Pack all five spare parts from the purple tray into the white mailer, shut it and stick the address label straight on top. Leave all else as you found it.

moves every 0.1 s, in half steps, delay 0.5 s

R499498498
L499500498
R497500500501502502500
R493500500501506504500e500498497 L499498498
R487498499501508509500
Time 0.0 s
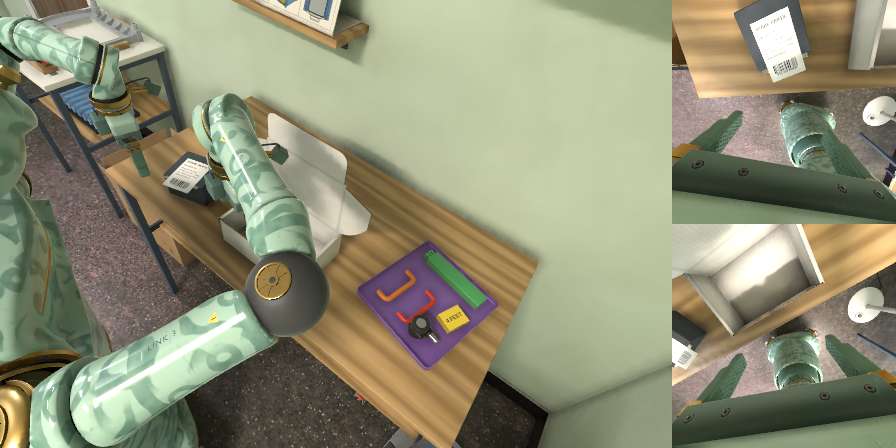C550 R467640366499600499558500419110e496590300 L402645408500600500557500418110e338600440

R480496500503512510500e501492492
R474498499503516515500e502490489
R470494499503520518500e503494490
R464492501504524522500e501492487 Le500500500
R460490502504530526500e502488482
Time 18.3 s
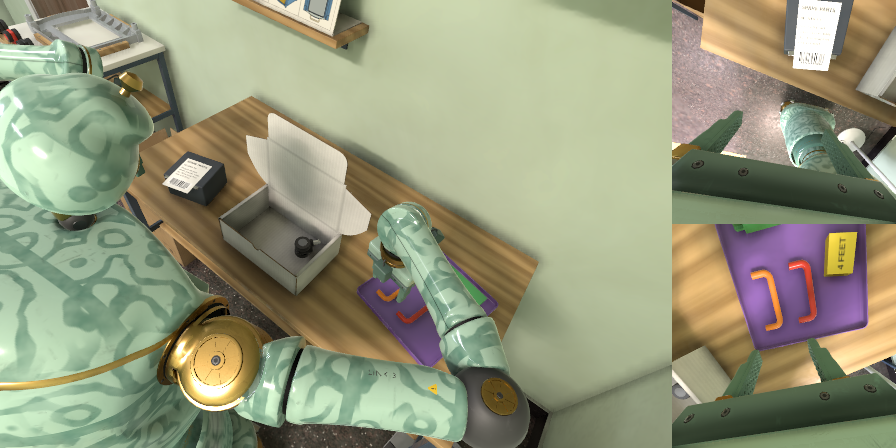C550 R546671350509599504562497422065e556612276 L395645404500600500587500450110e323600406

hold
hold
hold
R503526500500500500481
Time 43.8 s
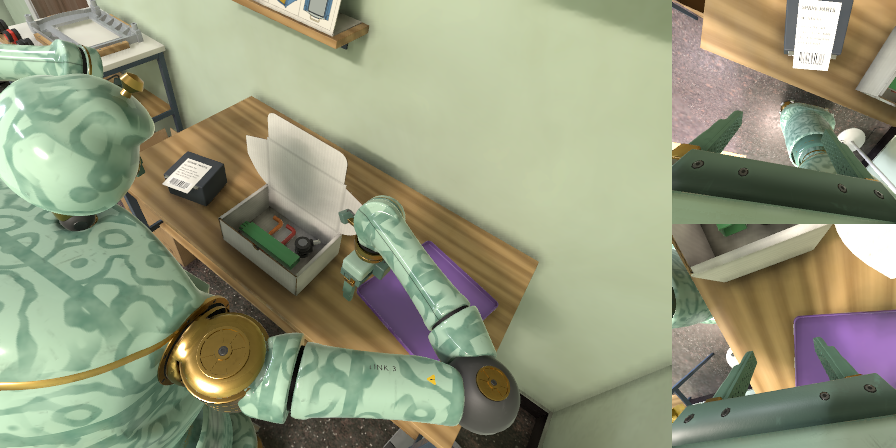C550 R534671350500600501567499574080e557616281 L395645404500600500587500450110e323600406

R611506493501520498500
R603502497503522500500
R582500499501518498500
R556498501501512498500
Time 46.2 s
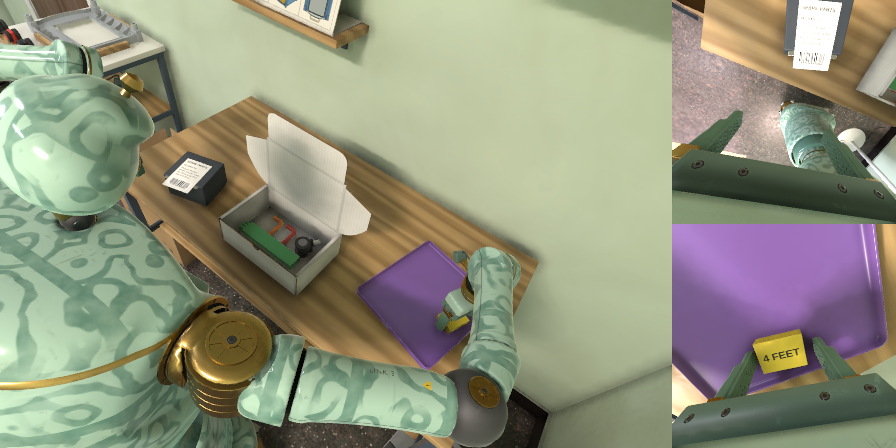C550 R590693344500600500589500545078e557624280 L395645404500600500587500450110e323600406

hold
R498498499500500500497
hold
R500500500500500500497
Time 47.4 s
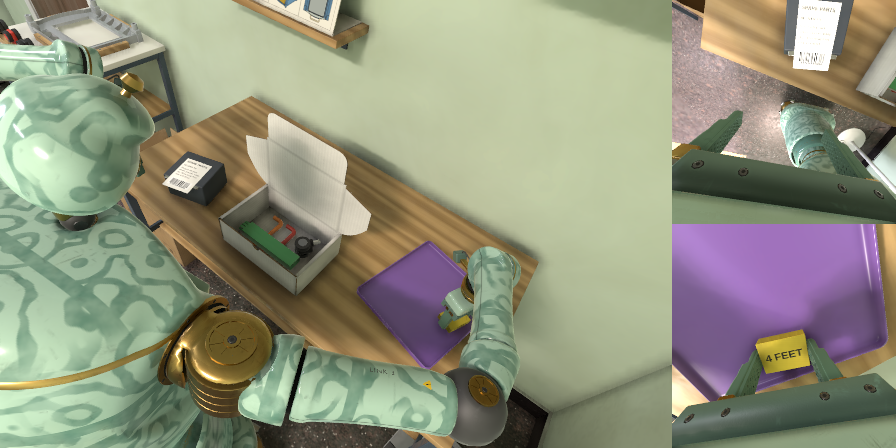C550 R590693344500600500589500545060e557624281 L395645404500600500587500450110e323600406

R497472500e501484498
R492448501501502498500
R479432505501508498500
R445442515504518498500
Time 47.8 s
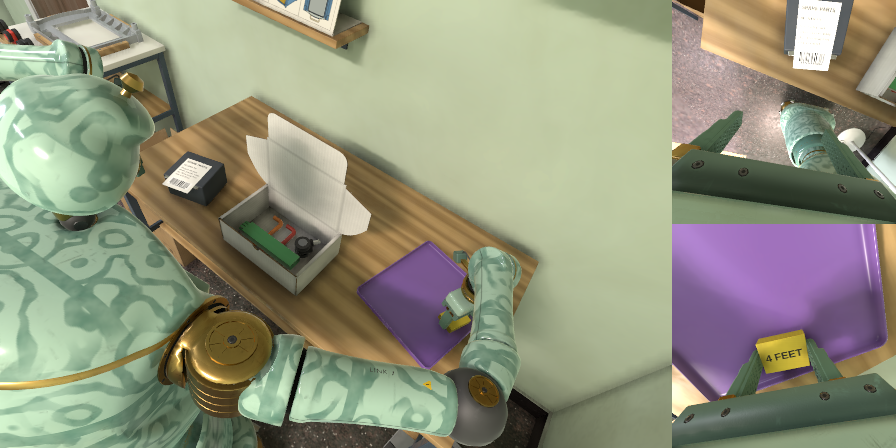C550 R590693343500600500589500545059e557624281 L395645404500600500587500450110e323600406

R414462524505526496500
R399474528505532496500
R394476528504534498500
R394476525504534501500
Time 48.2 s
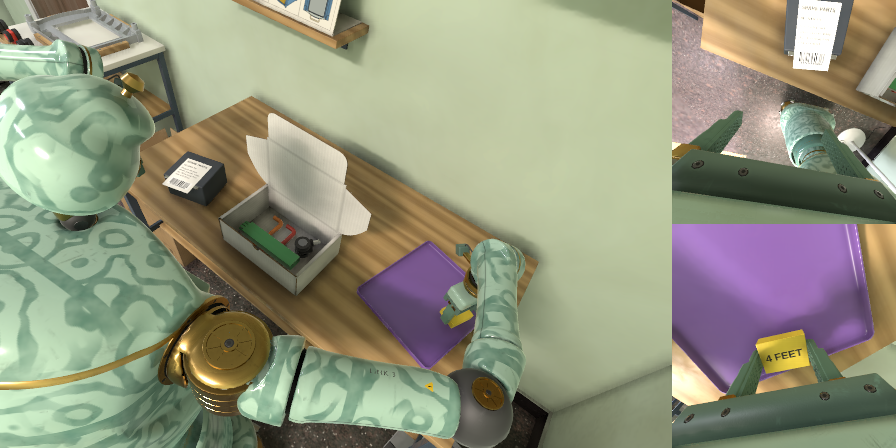C550 R588685344501600500590499544059e557622279 L395645404500600500587500450110e323600406

R393474526503532502500
R391476528502532504500
R392476531504532505500e504478542
R391478532504530505500
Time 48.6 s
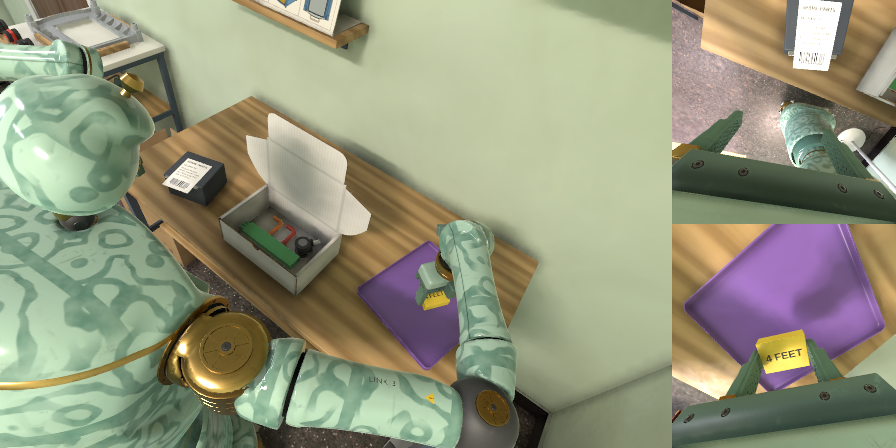C550 R570677349504600503597495525059e556619276 L395645404500600500587500450110e323600406

R391478532501530506500
R391482535501530506500
R393484539501528506500
R395488540501528506500
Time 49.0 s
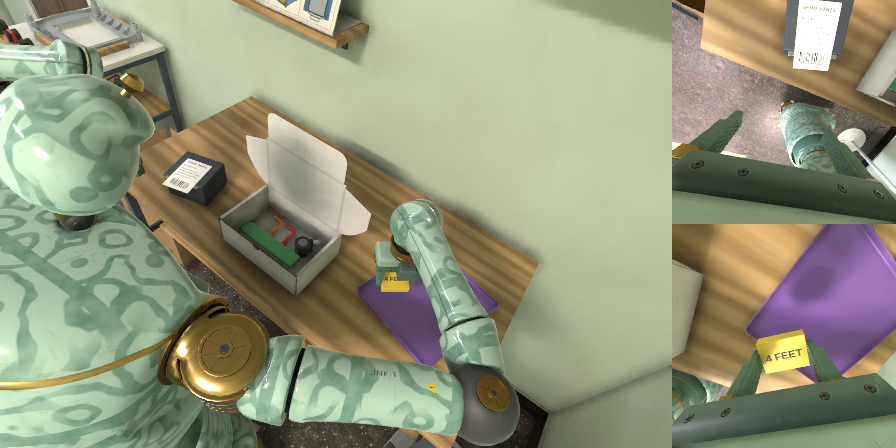C550 R547672355504600504600496500059e557617280 L395645404500600500587500450110e323600406

R395492543501528506500
R396496549499526504500
R398498553498526503500
R399504555498526503500
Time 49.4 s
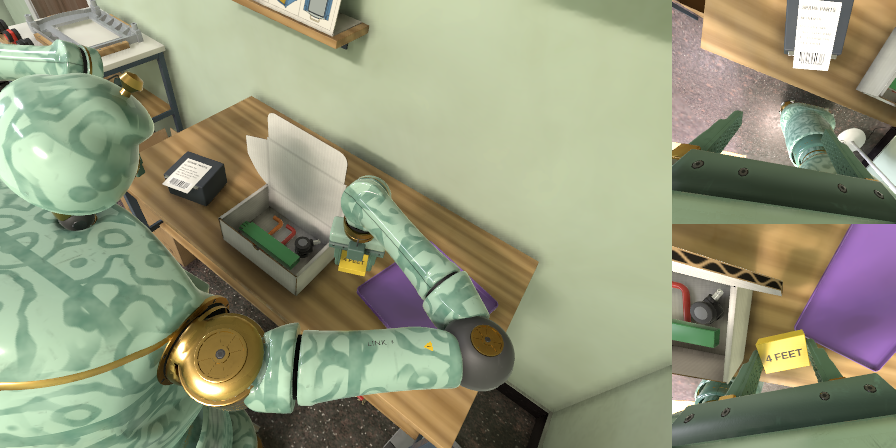C550 R527668361503600505598498480059e557612294 L395645404500600500587500450110e323600406

R402510558498524503500
R406518558498522503500
R416530555498520503500
R444556536499512502500
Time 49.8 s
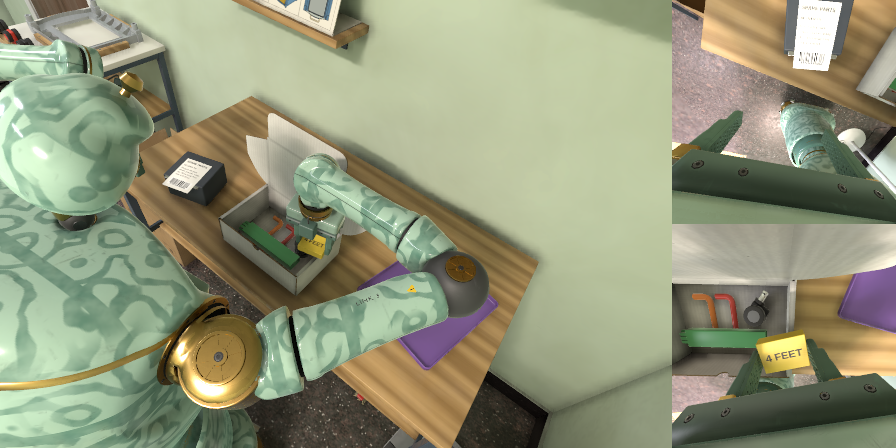C550 R502666372502600503591500458059e552606315 L395645404500600500587500450110e323600406

R473578517
R492566504502502501500
R499542502
R500522500
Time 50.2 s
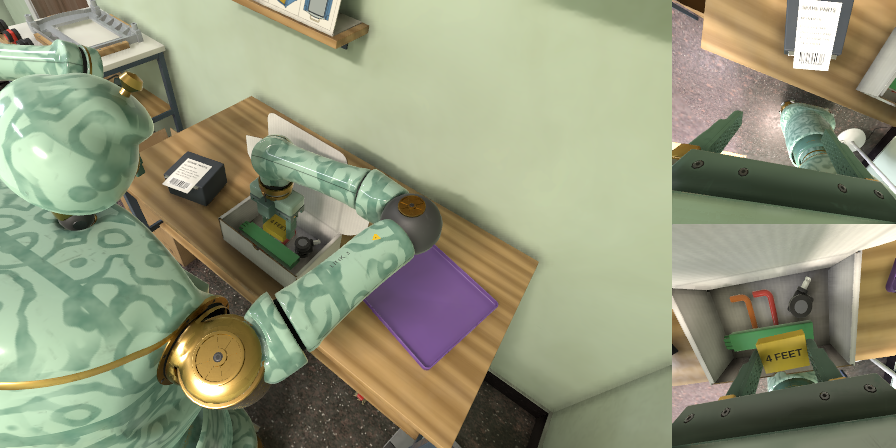C550 R481669384501600500582499443059e539602338 L395645404500600500587500450110e323600406

R500512500
hold
hold
hold
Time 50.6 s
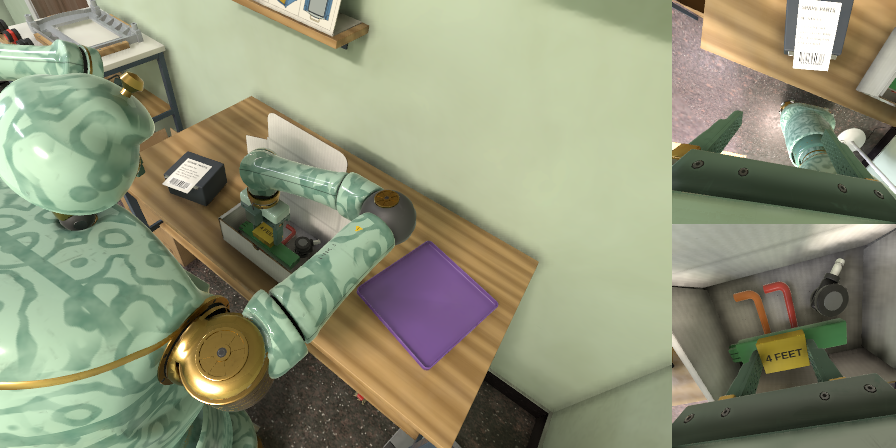C550 R476682388501600499579499439059e532609346 L395645404500600500587500450110e323600406

R498500499500500500513
hold
hold
hold
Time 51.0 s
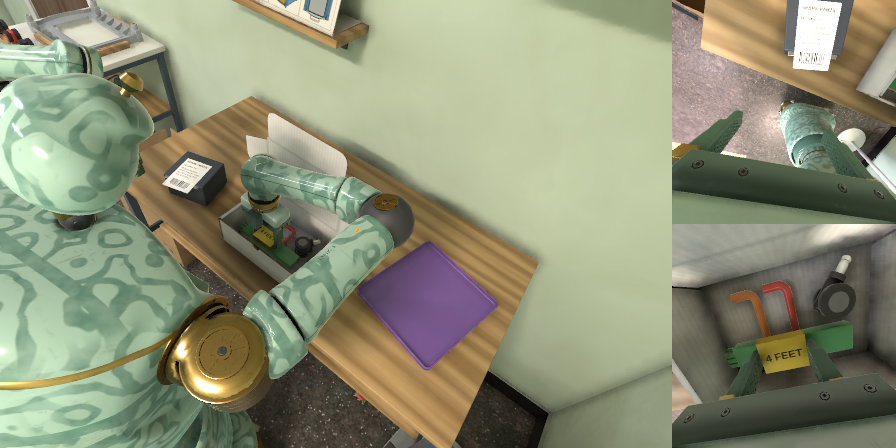C550 R476685388500600500579500439059e533612347 L395645404500600500587500450110e323600406

R501472498
R501428498
R498422499
R498458499
hold
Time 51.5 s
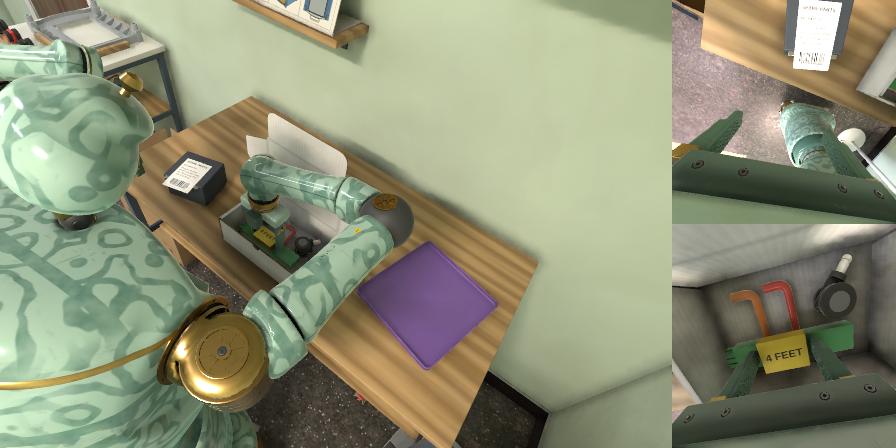C550 R476685388500600500579499439072e532612347 L395645404500600500587500450110e323600406

hold
hold
R498496499 L500494497
R498486499e496482495 L500486497e498494499
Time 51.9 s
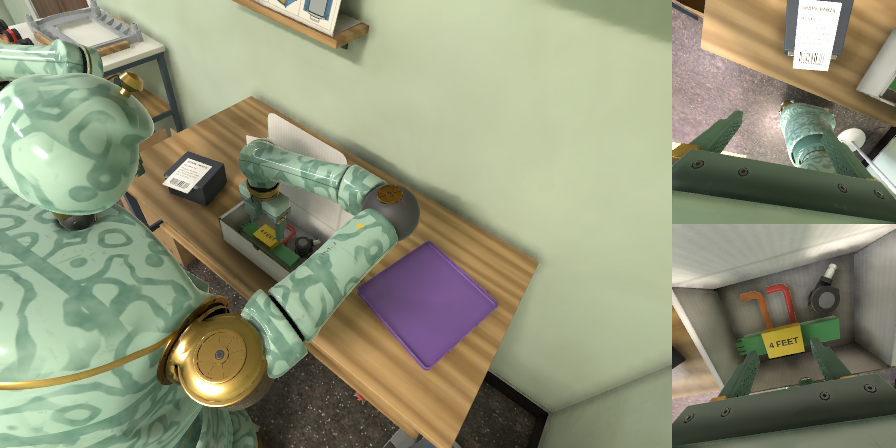C550 R476674388500600500579500439072e533604345 L395645404500600500587500450110e323600406

R500472497502500501500e493460490 L498474499e498482496
R500458497e488446486 L498460496501500498500e499472494
R500450497e486440485 L498450496e500462493
R498448499501500498500e485442487 L498450499e500456493
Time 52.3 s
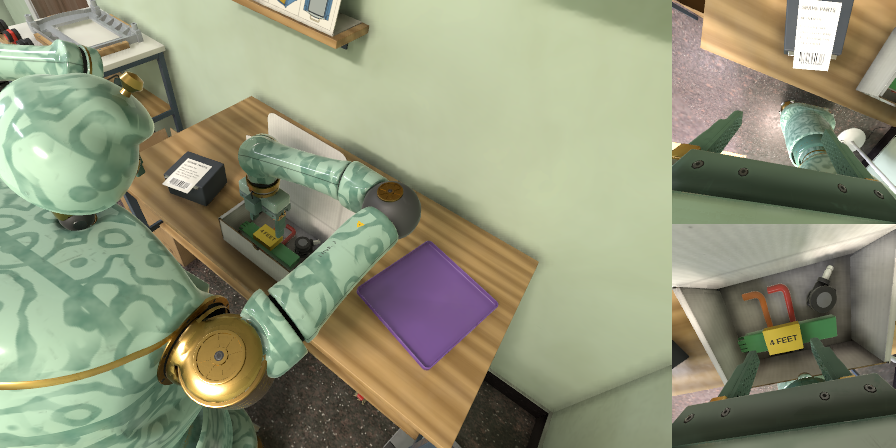C550 R476673388501600500579499439072e532603345 L395645404500600500587500450110e323600406

R498452499e485446487 L498452499e500456493
R501458498e487450488 L500456500502500501500e500456493
R501466498e490460490 L501466498e501462496
R500460500e490460490 L501462498e497460493
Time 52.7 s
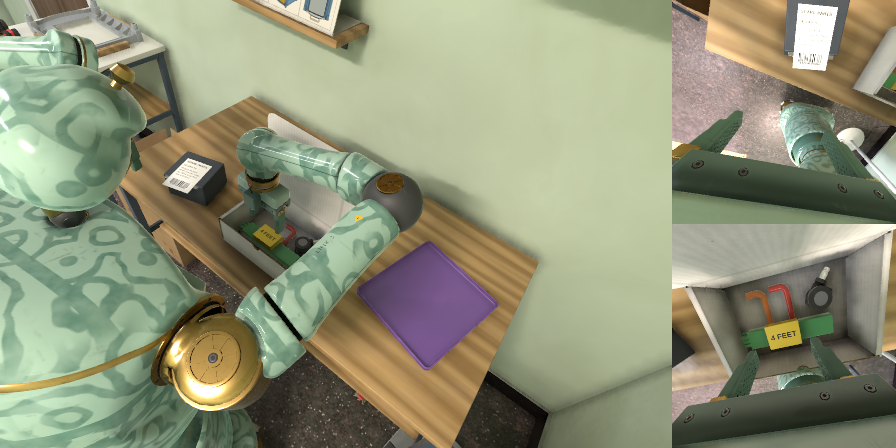C550 R476667388500600500579500439072e531596343 L395640404501600500587500450110e323596405

R500460500e488458489 L498460499e497460490
R498462499e490460490 L498462499e496462492
R498460499e490458490 L500460500e500460493
R501464498e491462491 L500464500e499466494
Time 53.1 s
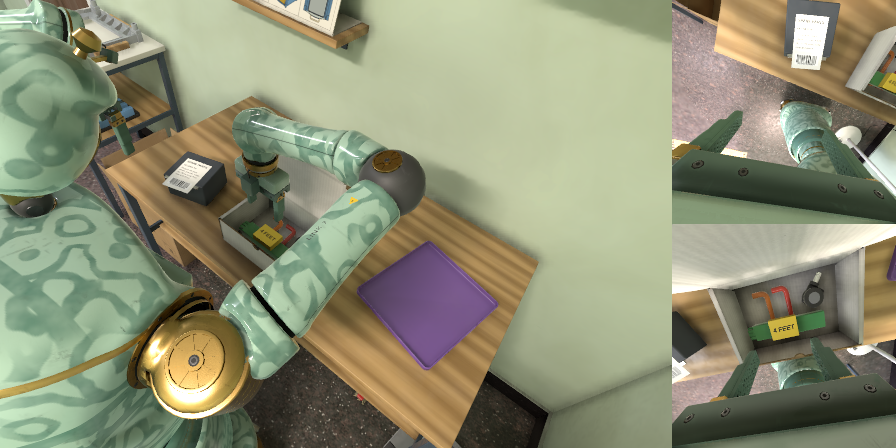C550 R476656387501600501579500439072e528583340 L395629404501600501587500450110e323586403

R501466498e491466491 L500466500e499466494
R500462500e491462491 L500462500e497460493
R500456500e489456492 L500456500e500454493
R500458500499500502500e489456492 L500458500500500500500e500456493
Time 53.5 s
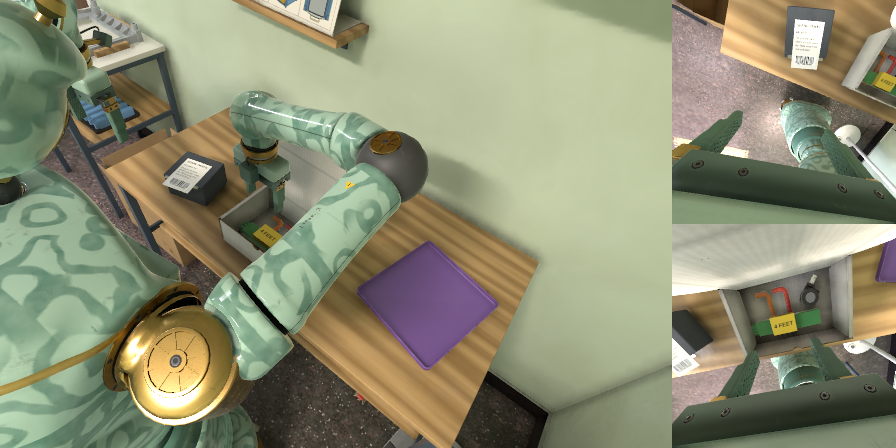C550 R476649388501600501579500439072e525575338 L395622404500600501587500450110e323578402

R500466500e490462493 L500464500e502460494
R500476500e491470496 L500474500e501468496
Le501484498
L500498500500500500500
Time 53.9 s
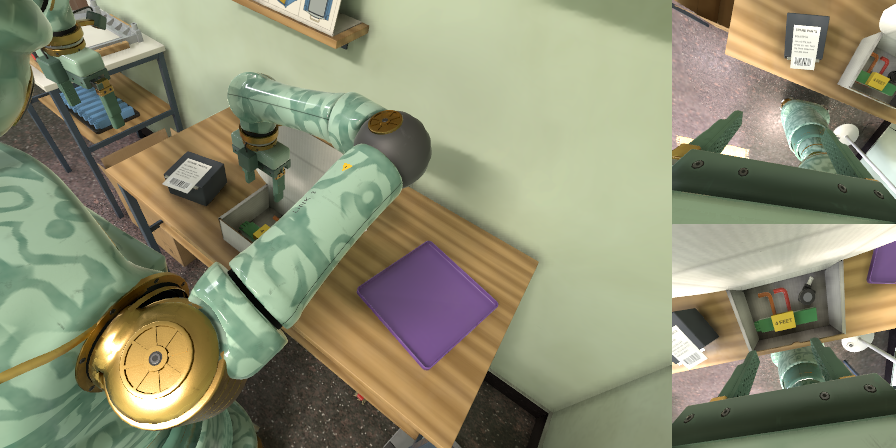C550 R476640388501600501579500439072e523566336 L395613404500600501587500450110e323569401

hold
hold
L500496497
hold
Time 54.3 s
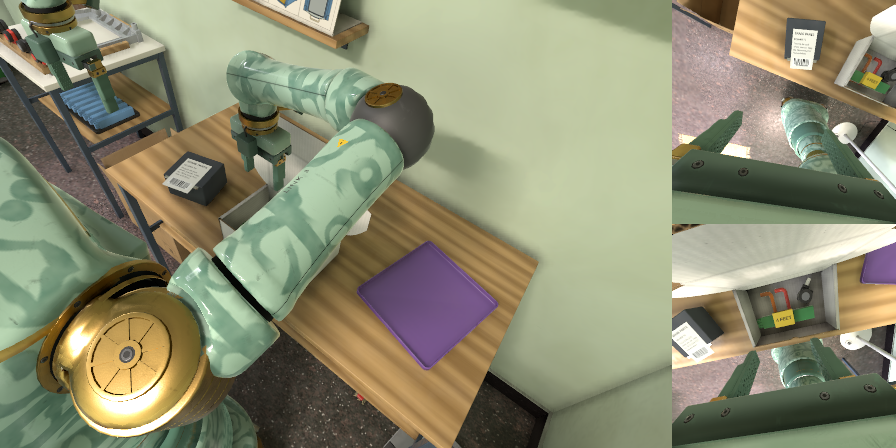C550 R476633388500600500579500439072e521558334 L395605404500600500587500450110e323561399

E510504
E532512
E555520
E563523
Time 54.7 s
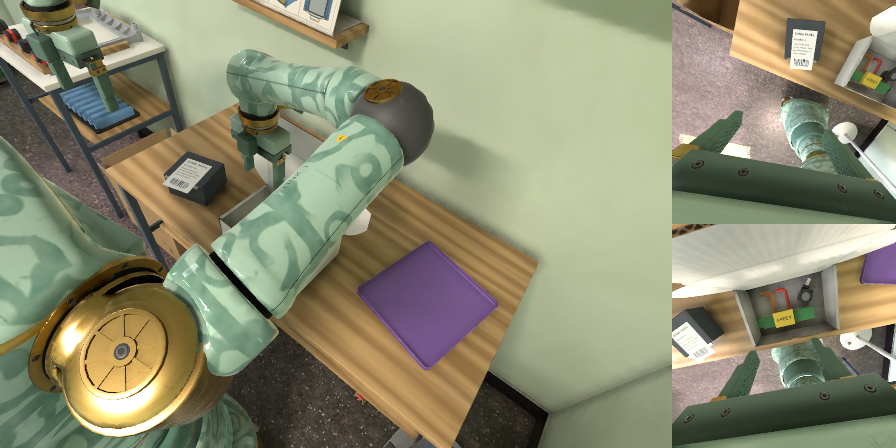C550 R476633388500600500579500439072e521557334 L395605405500600500587500450110e324561399

E548518
hold
hold
hold
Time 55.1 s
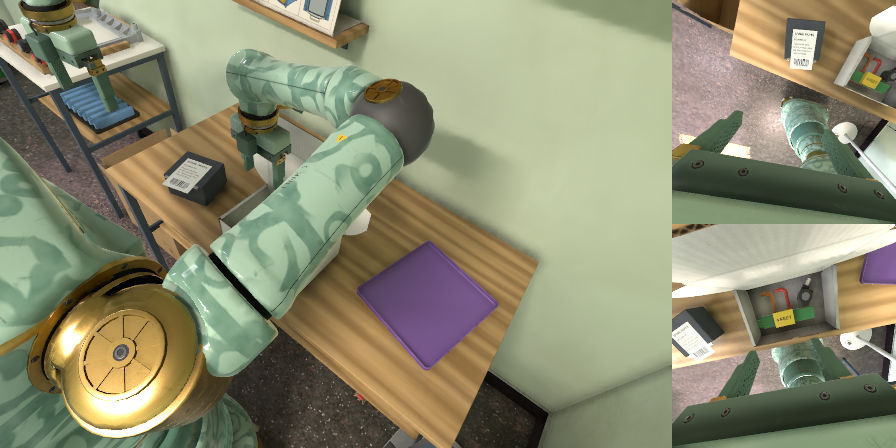C550 R476633388500600500579500439072e521557334 L395605404500600500587500450110e324561399

hold
hold
hold
R509498495500492500497 L510502503499506498497
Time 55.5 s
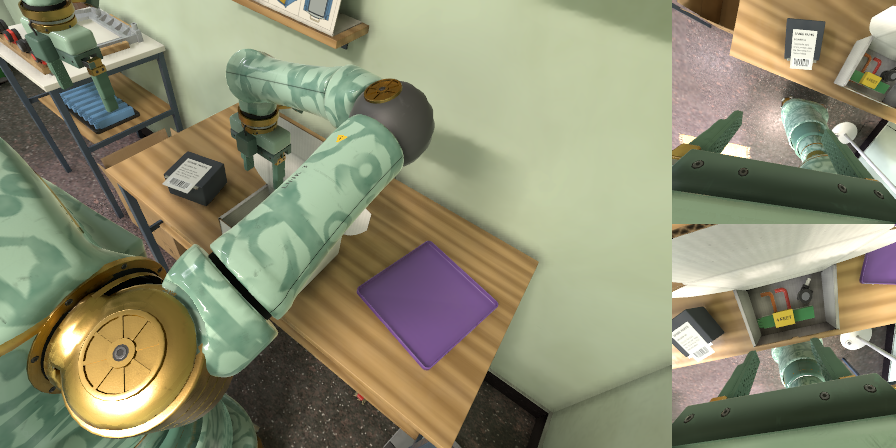C550 R476632388500600500579500439072e521557334 L395605404500600500587500450110e324561399

R521496491503484500500 L519508508500514497488
R534496485506476501497 L532514515502524496500
R545494482507468499500 L545520521502532493492
R549494481507462499497 L550522521502536493500
R549494484507462499500 L552522523502538493491
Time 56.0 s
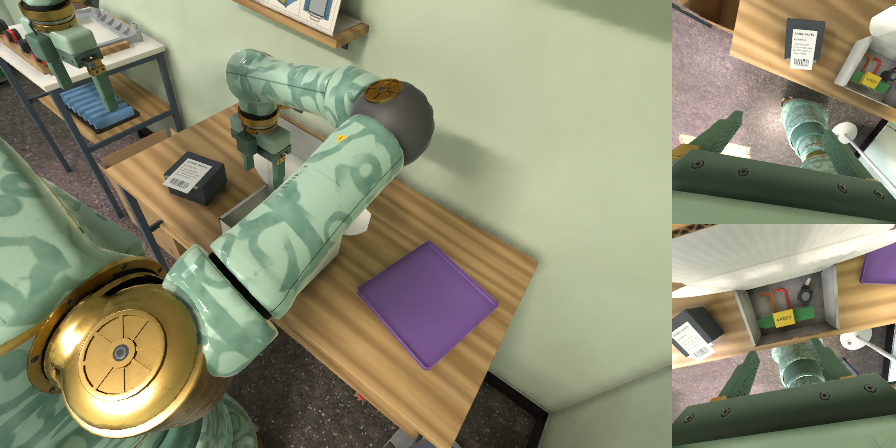C550 R476632388500600500580500440072e521557334 L395605404500600500586500450110e323561399

R550494486509464498497 L552522523502538490500
R550494486510462500500 L550522524503538490491
R550494486508462501497 L549522523504538492500
R551496490508464501500 L550522521504538492492
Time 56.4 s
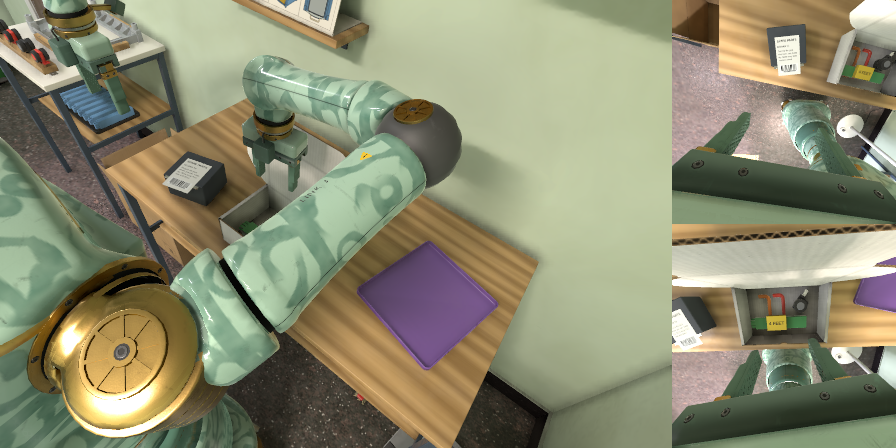C550 R484631385499600505591503458063e528559329 L403609408504600500575497434090e328562403

R549498491508464501497 L552524523503538490500
R548498493509462498500 L552522523501538492491
R546498494509462498497 L549522523502538493500
R547500495508462501500 L550522521504538492491
